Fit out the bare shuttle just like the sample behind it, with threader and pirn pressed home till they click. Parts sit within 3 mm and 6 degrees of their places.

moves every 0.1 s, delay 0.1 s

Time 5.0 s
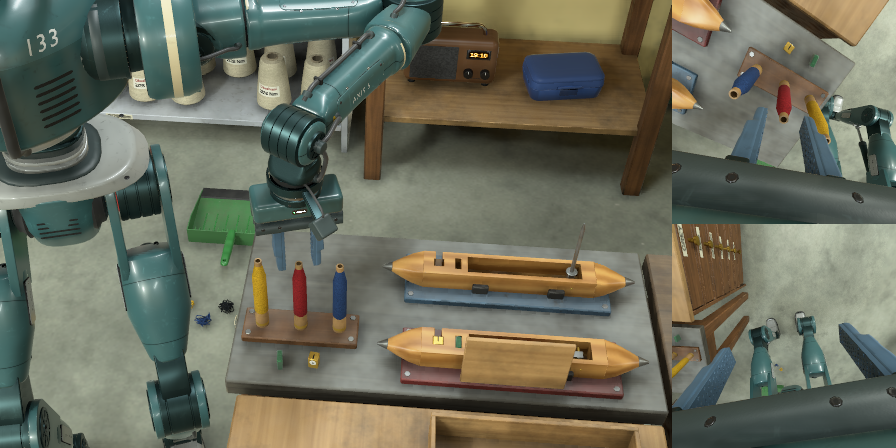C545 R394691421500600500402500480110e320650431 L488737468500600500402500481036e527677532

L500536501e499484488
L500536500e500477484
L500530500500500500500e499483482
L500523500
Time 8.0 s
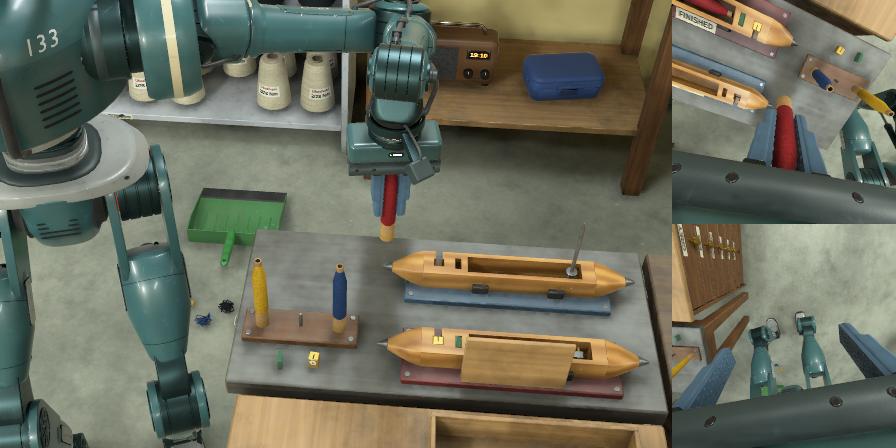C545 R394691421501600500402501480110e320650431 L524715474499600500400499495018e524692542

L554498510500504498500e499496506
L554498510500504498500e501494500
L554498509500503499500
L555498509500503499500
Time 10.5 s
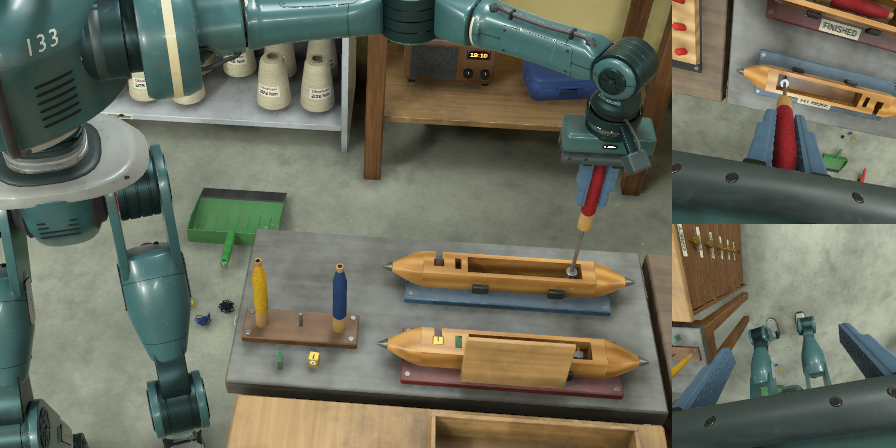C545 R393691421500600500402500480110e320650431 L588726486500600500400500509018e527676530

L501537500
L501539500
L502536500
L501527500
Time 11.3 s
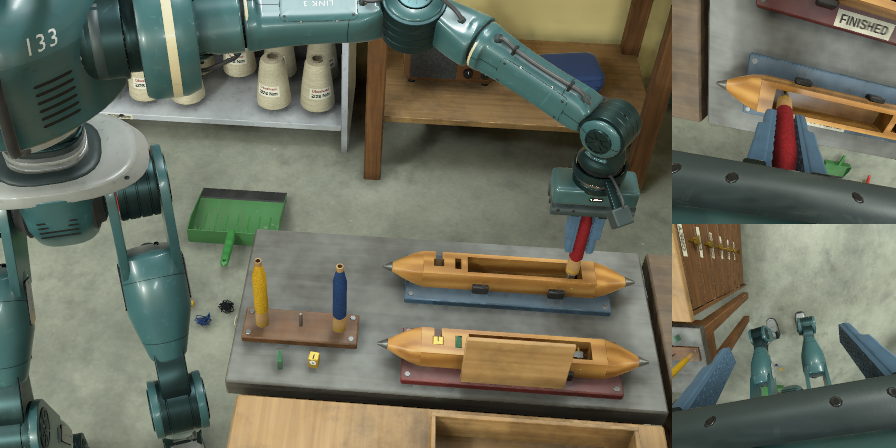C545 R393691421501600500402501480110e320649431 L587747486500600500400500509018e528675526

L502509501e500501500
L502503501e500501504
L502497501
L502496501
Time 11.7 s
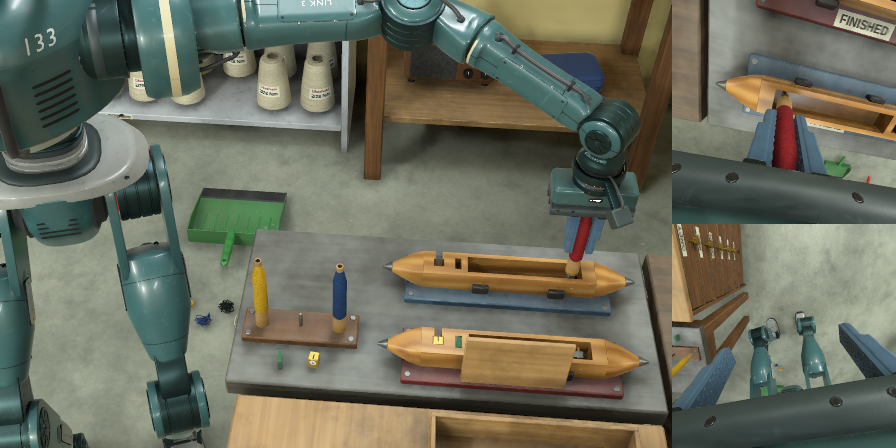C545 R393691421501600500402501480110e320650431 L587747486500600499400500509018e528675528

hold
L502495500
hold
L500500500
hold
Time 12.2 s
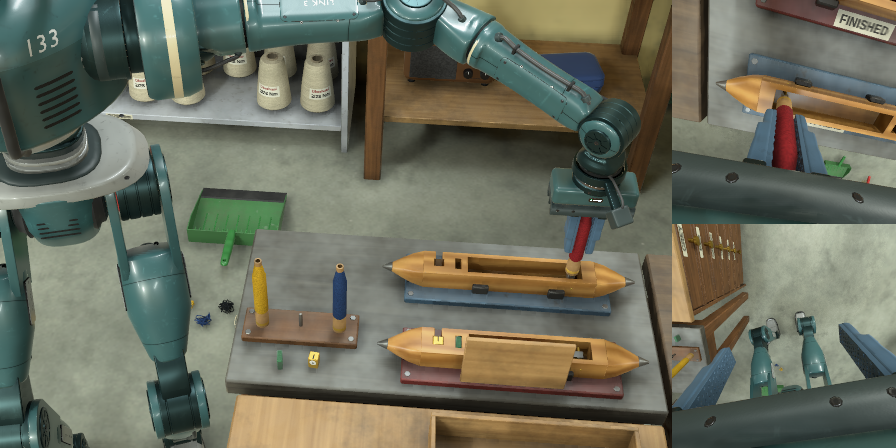C545 R394691420500600500402500480110e320650431 L587747486500600499400500509018e528676528

L500500501500500500500
hold
L500500500
hold
hold
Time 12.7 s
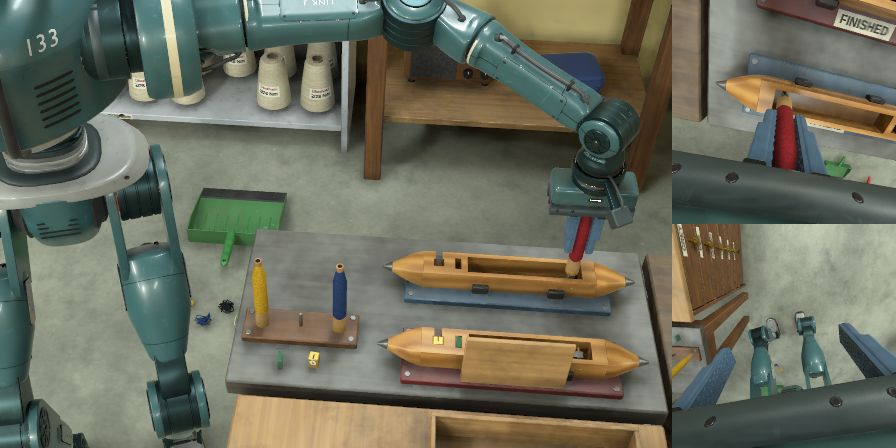C545 R394691421500600500402500480110e320650431 L587747486500600499400500509018e528676528

hold
L500500500500500500522
hold
hold
hold
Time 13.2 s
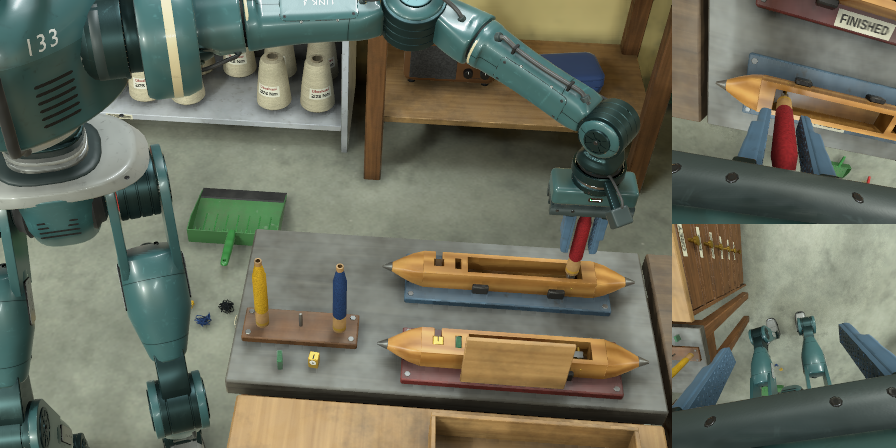C545 R394691421500600500402500480110e320650431 L587747486500600499400500509038e528676528

hold
L498493500
L495482501
L489476501501501500500
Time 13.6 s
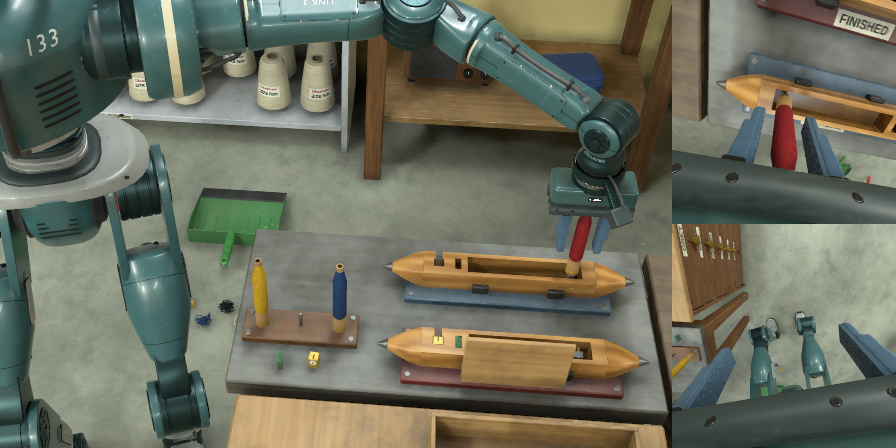C545 R394691421500600500402500480110e320650431 L587745485500600499400500509040e527677531

L482476501
L475481501
L470488503
L468497504
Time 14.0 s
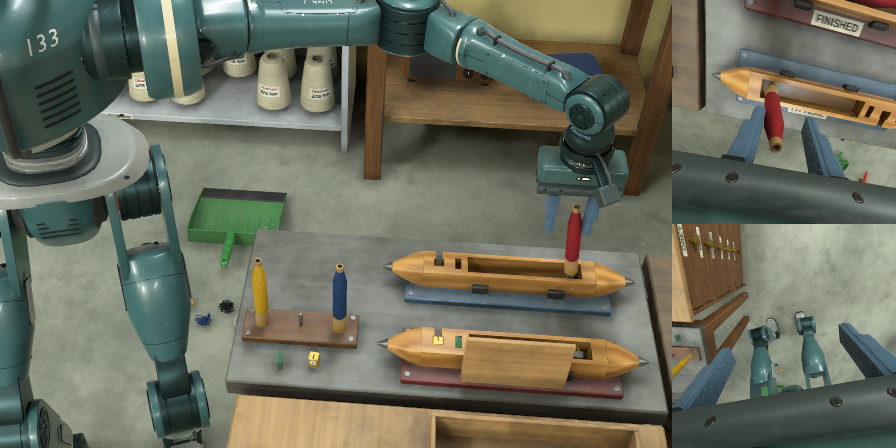C545 R394691421500600500402500480110e320650431 L579736486500600500401500510040e525690540

L469507504e491524517
L470515503e490520517
L471520503e490519516
L474523503
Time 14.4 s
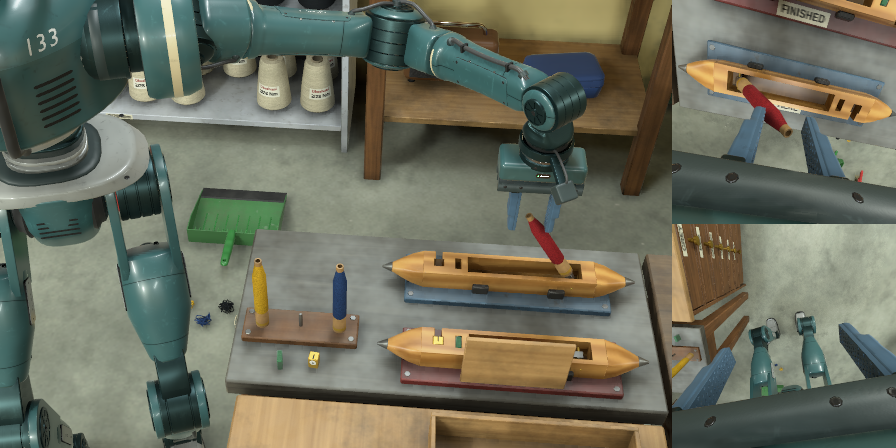C545 R394691421500600500402500480110e320650431 L566739487501600500401501510040e521700547

L478525502
L482527502
L487527501
L496525500
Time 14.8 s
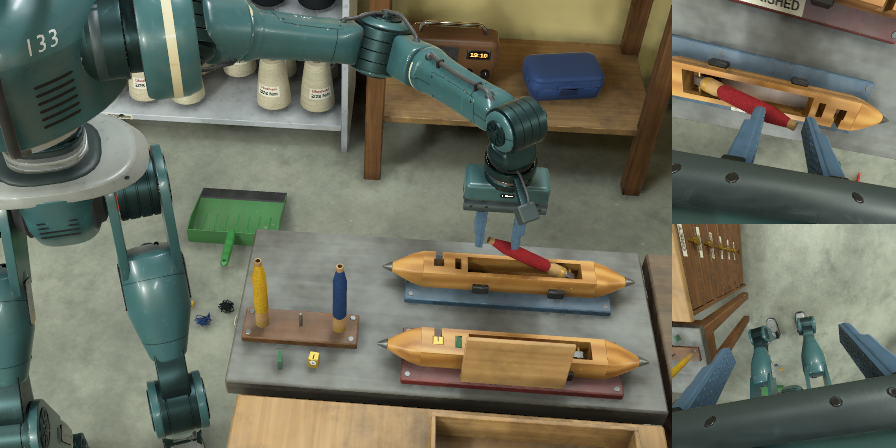C545 R393691421500600500402500480110e320650431 L557750488501600500400501510040e517706551

L506522500
L510518500
L511513499
L508509499
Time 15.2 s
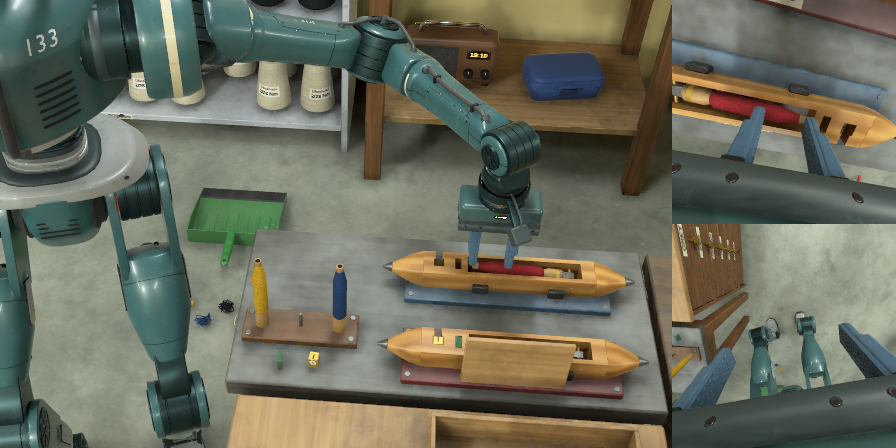C545 R393691421500600500402500480110e320650431 L559758488500600500400500510040e517706550

hold
hold
hold
L497490498501499500484
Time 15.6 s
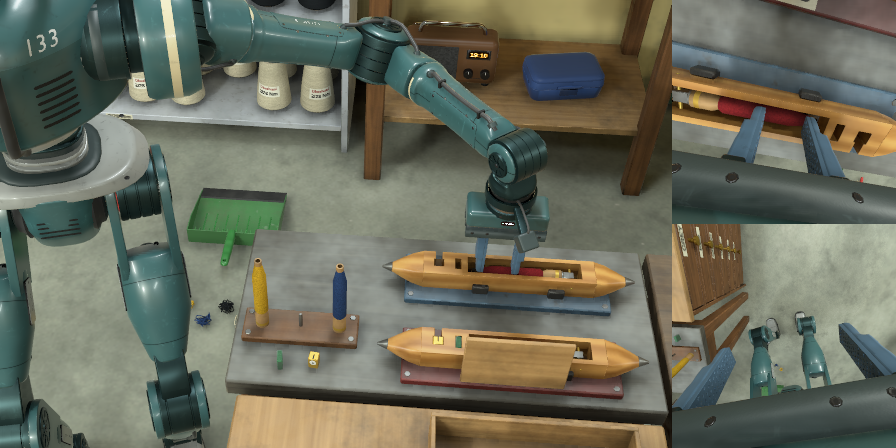C545 R394691421500600500402500480110e320650431 L560760488500600500400500510040e518706549

L492481494503498500500
L480482482505498499500
L467489471506498499500e511482485
L459495465506498500500e514476479
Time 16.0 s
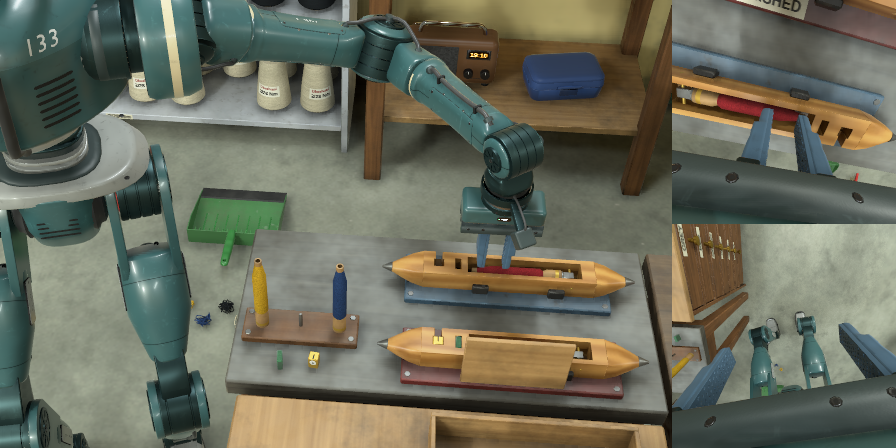C545 R394691421500600500402500480110e320650431 L555754483501600505400500508024e521702546

L459499465506498500500e516467474
L464501471505499500500e516454472
L472500479504499500500e513435471
L475499483503498500500e507428462
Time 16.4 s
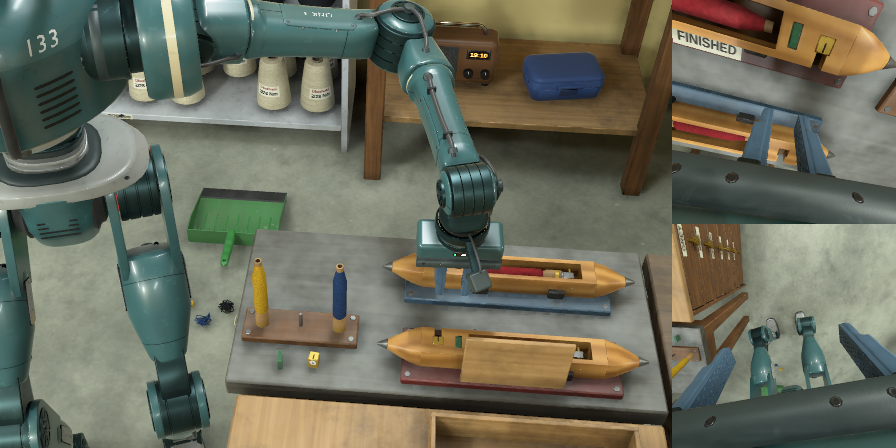C545 R394691420500600500402500480110e320650431 L539754470501599514400501506024e527682534

L471499481503498500500e500436455
L459502477504498501500
L451502476506498501500
L446502479506498500500
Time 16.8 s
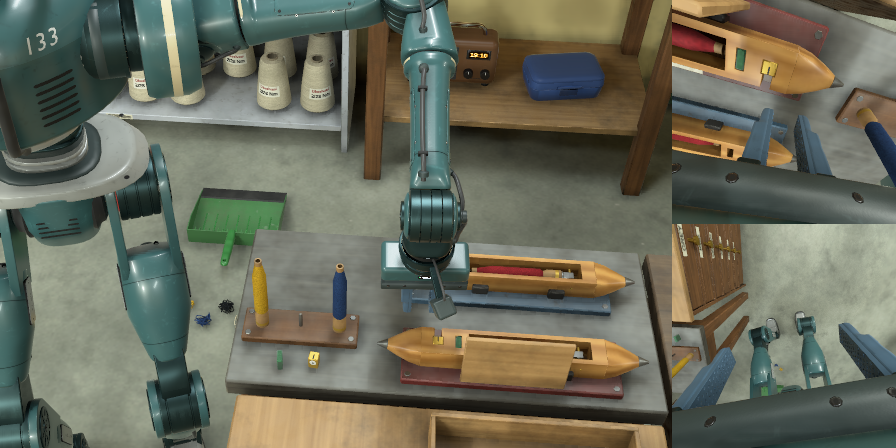C545 R394691421500600500402500480110e320650431 L524754462501598520400500503024e525661513

L444501483506498500500
L443501488506498501500
L444501490506498501500
L445502491505498501500
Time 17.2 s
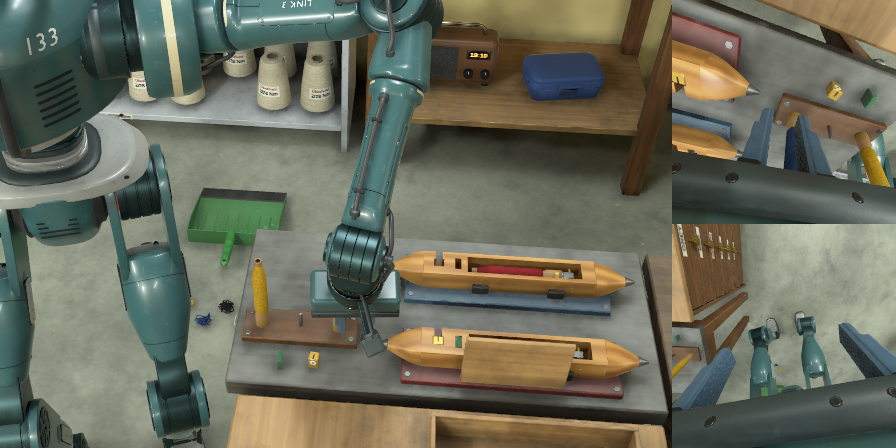C545 R393691421500600500402500480110e320649431 L501754456501595530400500500024e518655493

L450505492504498501500
L462508494504498501500
L476508497503498501500
L490505498502499500500
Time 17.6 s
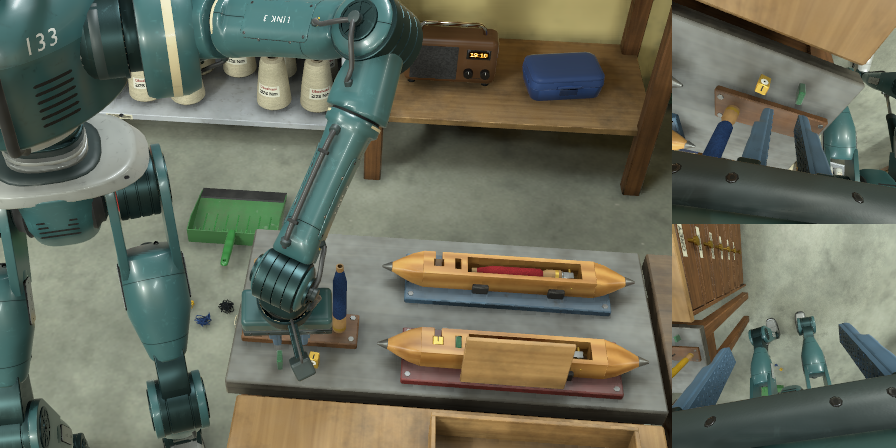C545 R393691421500600500402500480110e320649431 L482757453499593537400500498024e511655480

hold
L500500500
hold
hold
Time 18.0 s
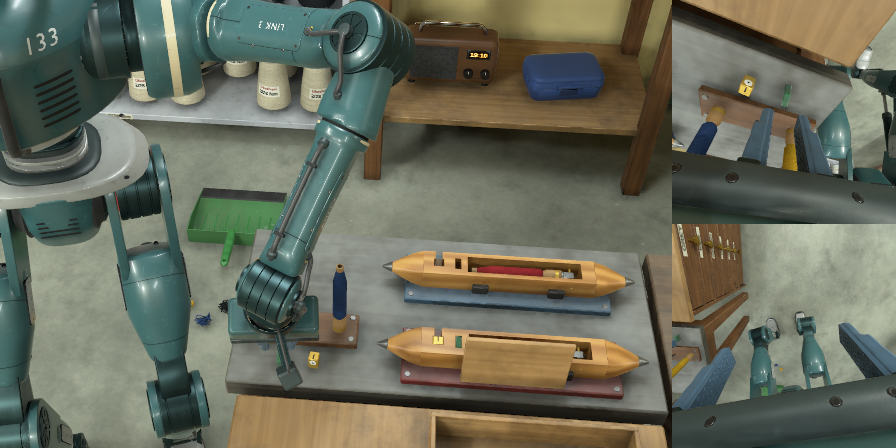C545 R394691421500600500402500480110e320649431 L481757453499593538400500497024e511656479

hold
hold
L501500499
hold
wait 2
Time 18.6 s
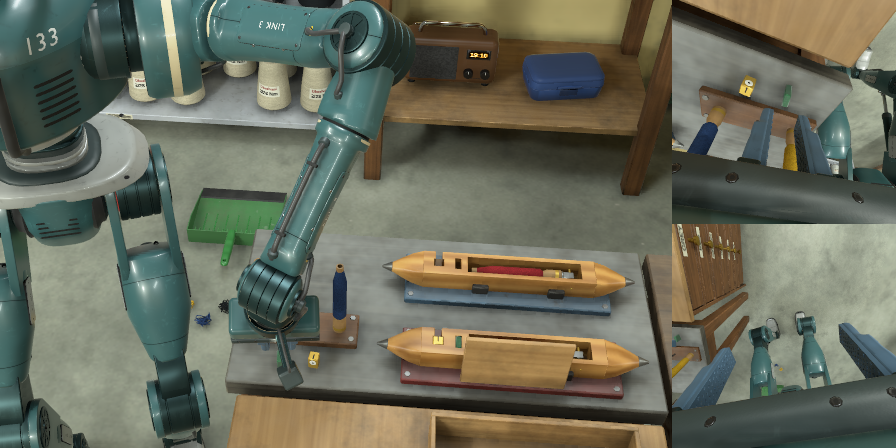C545 R394691421500600500402500480110e320650431 L481757453499593538400500497024e511656479

L501509501500499500500
L501518501
L500522501500499500500e494508489
L500519500e488500485
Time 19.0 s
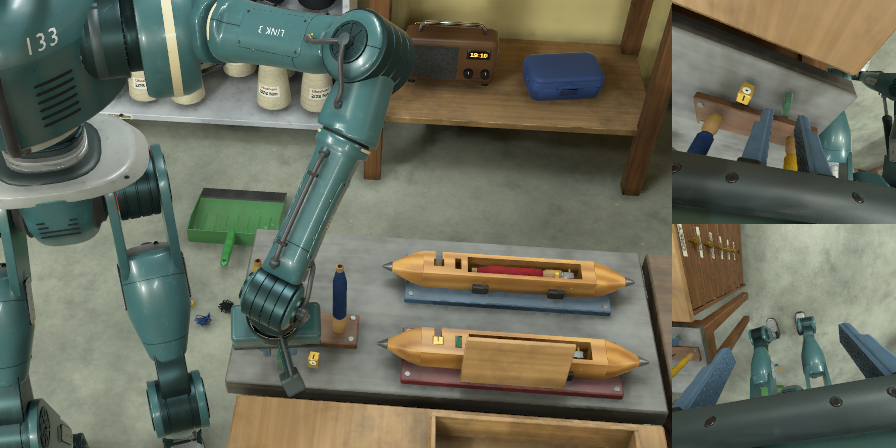C545 R394691421500600500402500480110e320650431 L482763453498593538400500496024e510658477

L500511499e489496488
hold
L500500500
L500500500500500500476
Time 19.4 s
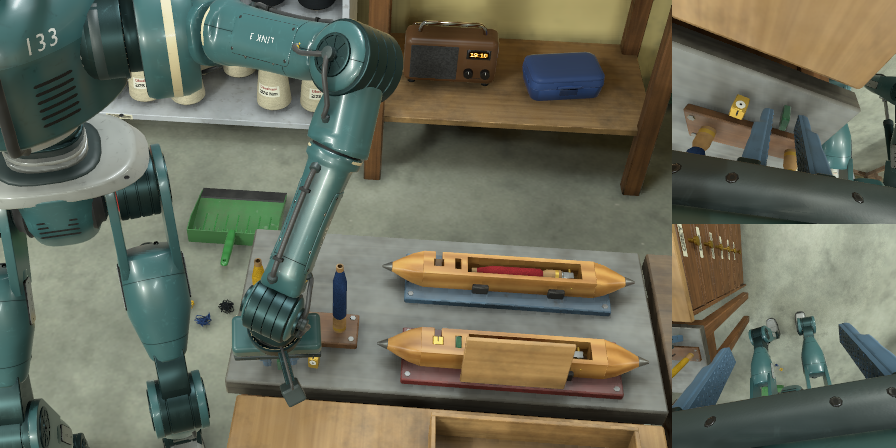C545 R394691421500600500402500480110e320650431 L481766453498593538400500495024e507658474

hold
hold
hold
hold
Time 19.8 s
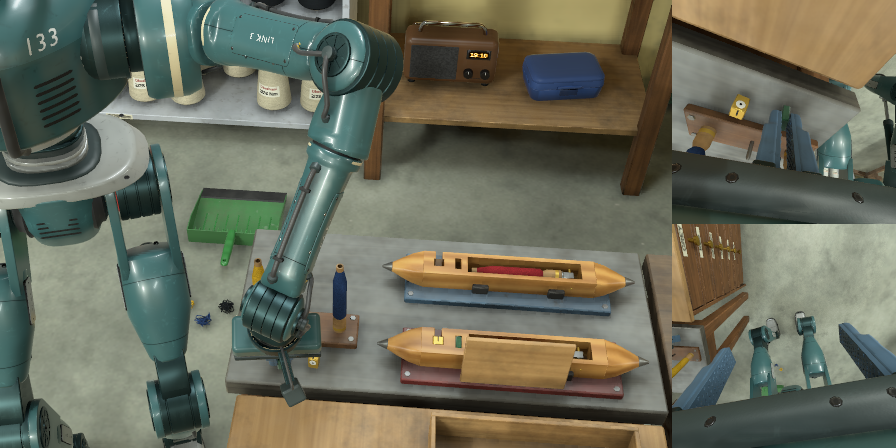C545 R394691421500600500402500480110e320650431 L481766453499593538400500495007e507658474

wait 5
L500500501
hold
hold
hold
L500490500
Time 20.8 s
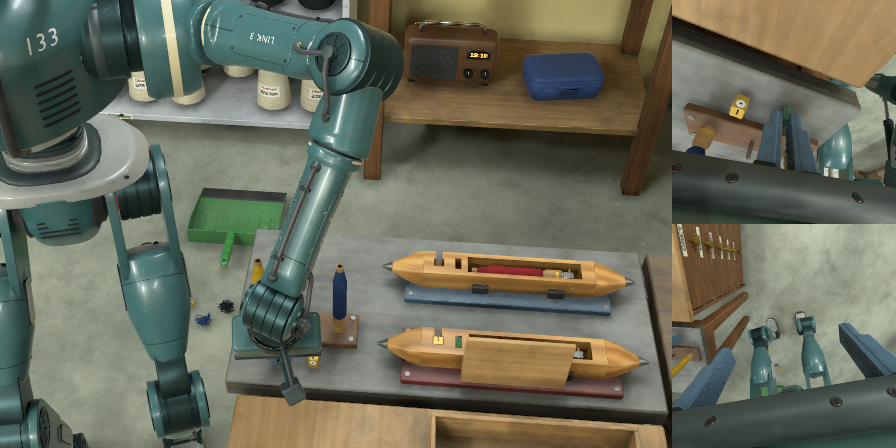C545 R394691421500600500402500480110e320650431 L481766453499593538400500495007e507658474

L501478500
L505464500500501500500
L513457499501502500500
L527461498502503500500
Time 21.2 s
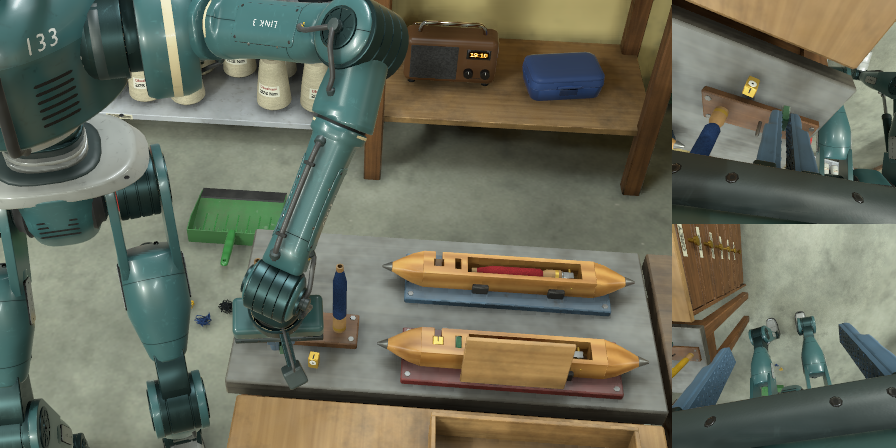C545 R393691421500600500402500480110e320650431 L484753453499593537400500497007e509650481

L540472497502503500500
L549485496502503500500
L553495496
L554501500502502500500
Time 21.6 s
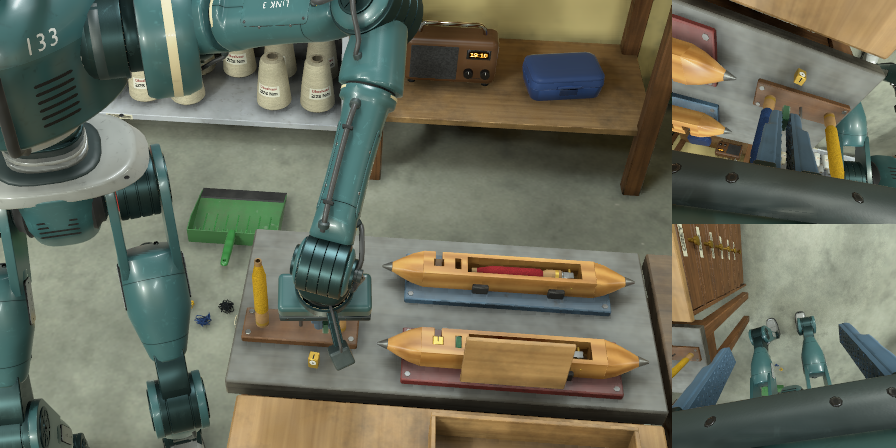C545 R394691421500600500402500480110e320650431 L503745451500592539400500501007e514650489

L554502505501503500500
L552503513501503499500
L549502521501503499500
L544502530501503499500
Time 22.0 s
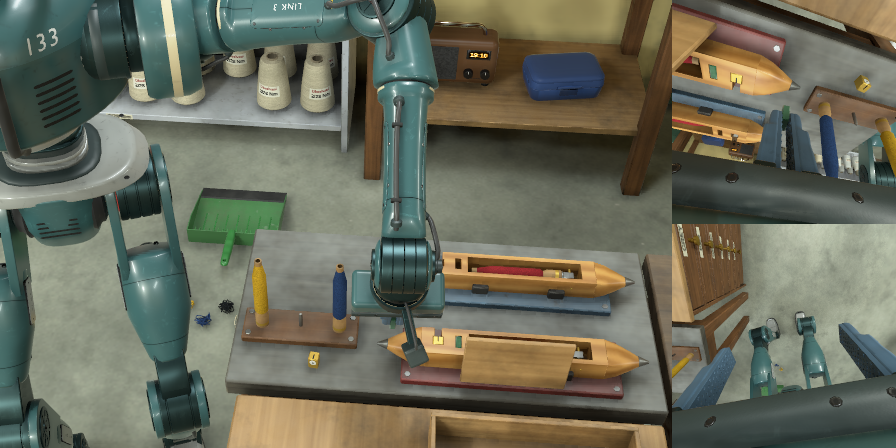C545 R394691421500600500402500480110e320650431 L524746456501591541400499505007e519654496

L538502538501502499500e512504533
L532502544501502499500
L528502546502502499500
L525504547502502500500
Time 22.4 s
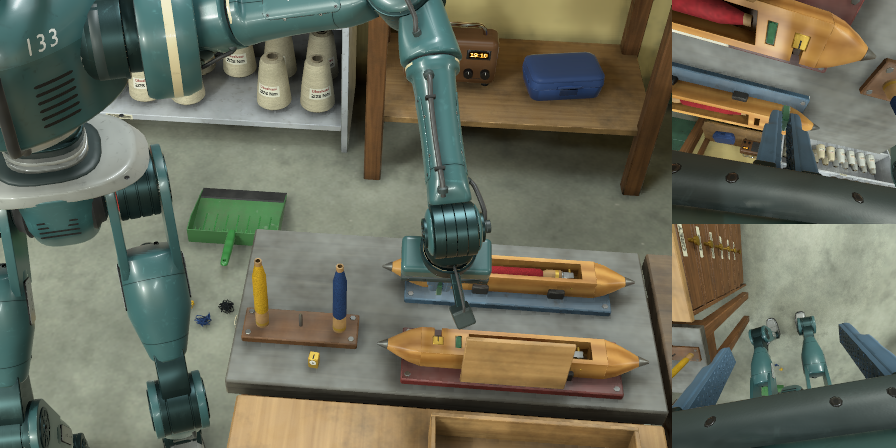C545 R394691421500600500402500480110e320650431 L539747474503591542400500508007e524656512

L523506545502502500500e506512541
L516509534e502506528
L510510522501501499500
L506507512501501499500
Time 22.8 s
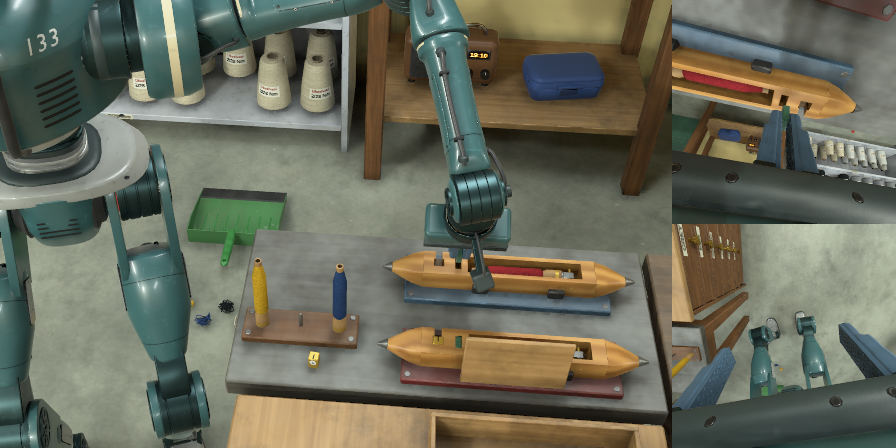C545 R394691421500600500402500480110e320650431 L546751488504590543400500510007e526660525

L503504505
hold
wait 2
L499501500
L498503500
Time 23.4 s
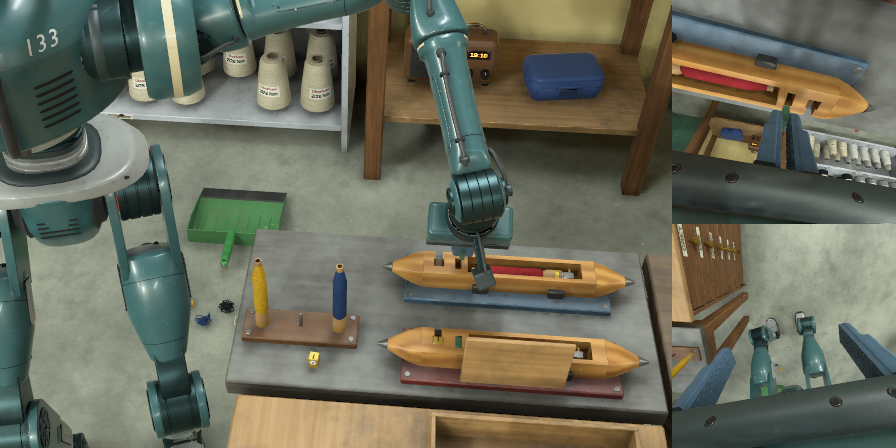C545 R394691421500600500402500480110e320650431 L547752489505590543401500510007e526660525

L497505499
L498505499499499501500
L499506500
L500506500
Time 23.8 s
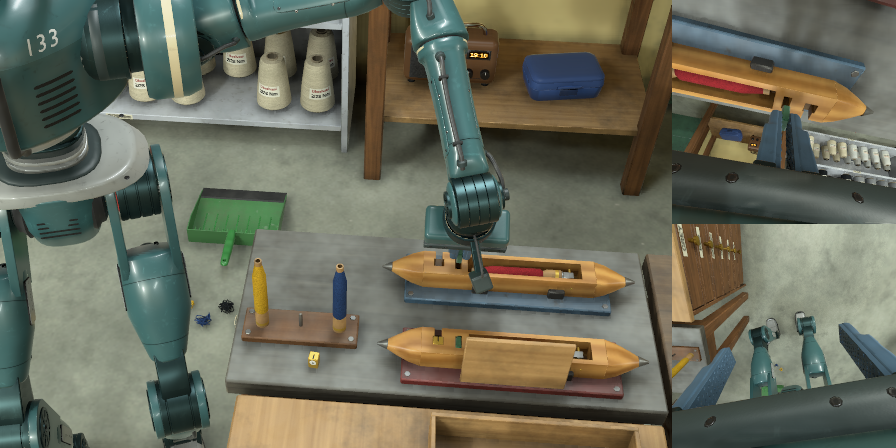C545 R394691421500600500402500480110e320650431 L546754489504590543400500510007e526662525

L500506500
L500505499
L500506500
L500506500
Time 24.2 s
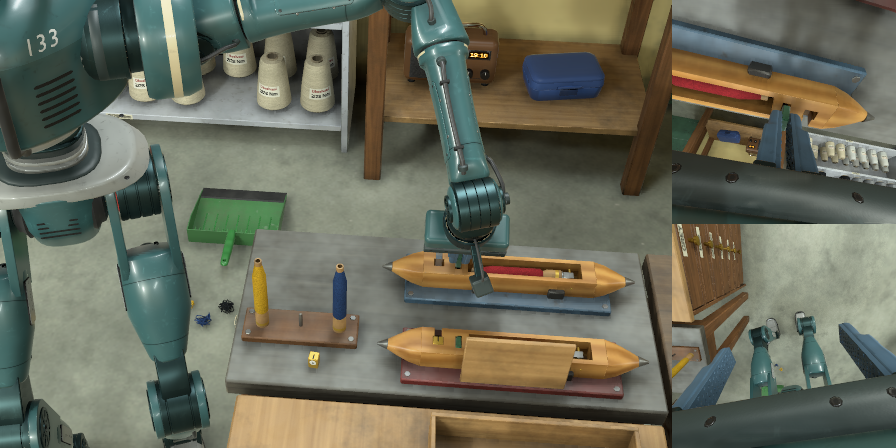C545 R394691421500600500402500480110e320650431 L546756489504590543400499510007e526664525

L500505500
L500503500
hold
hold
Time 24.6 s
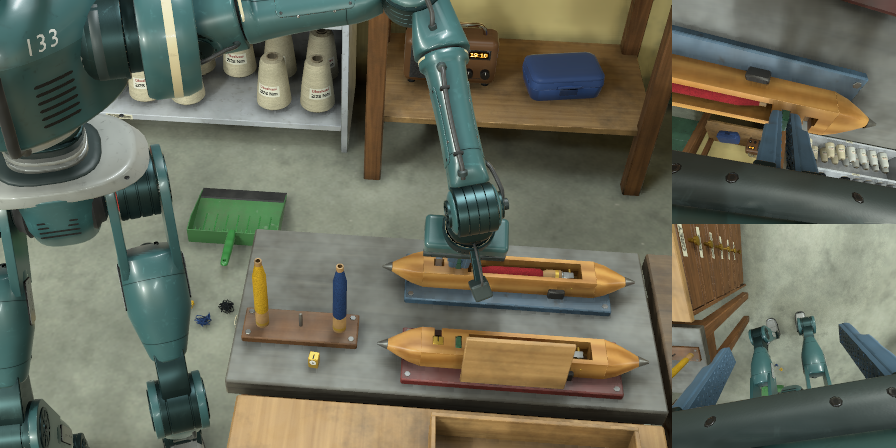C545 R394691421500600500402500480110e320650431 L546758489504590543400500509007e527665525

hold
L500500500500500500510
L500500500500500500508
hold
hold
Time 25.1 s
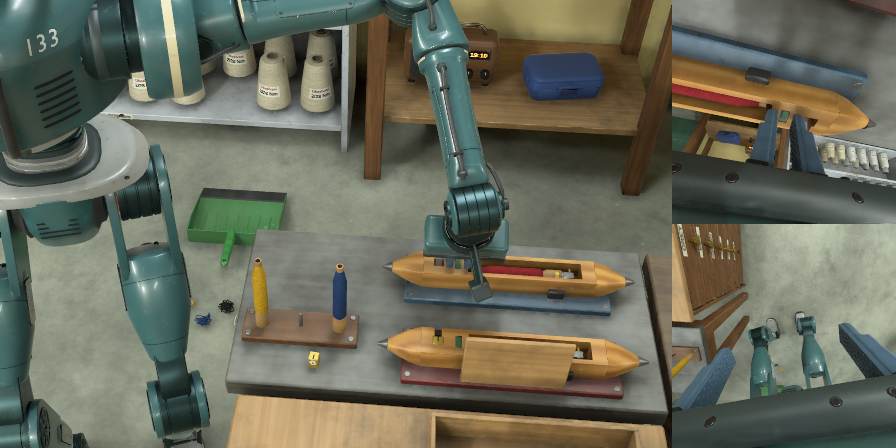C545 R394691421500600500402500480110e320650431 L546758489504590542400499509015e527665525

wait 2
L499491497499501500515
L497482491497501500500
L491483473494502500500
L486491458492502501500e500499485
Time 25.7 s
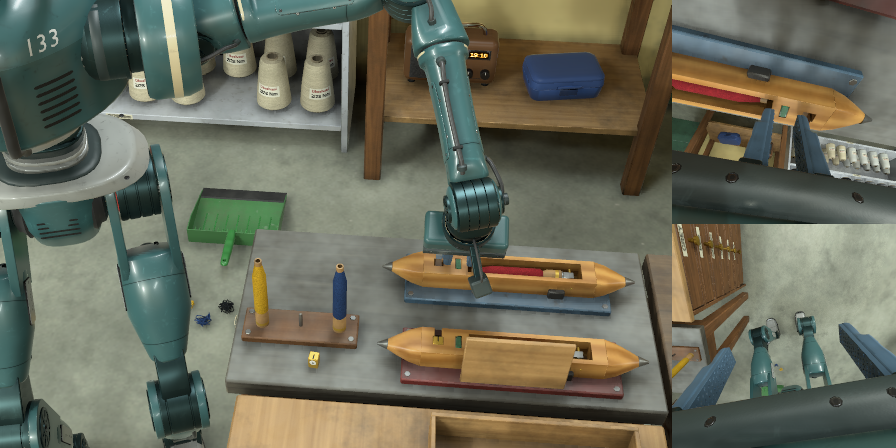C545 R394691421500600500402500480110e320650431 L545753486504592540401500511030e526663525

L483498450492502501500e498494469
L481502447492503501500
L474504449491503502500
L468504453490503502500
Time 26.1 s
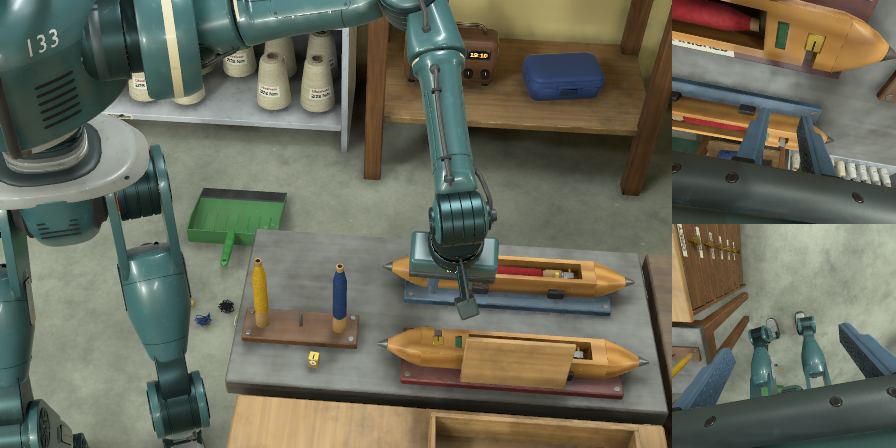C545 R393691421500600500402500480110e320650431 L537752466504596529401500514030e525660511

L460503464490503502500
L453503474489503502500
L448503487490503502500
L447503497491502502500
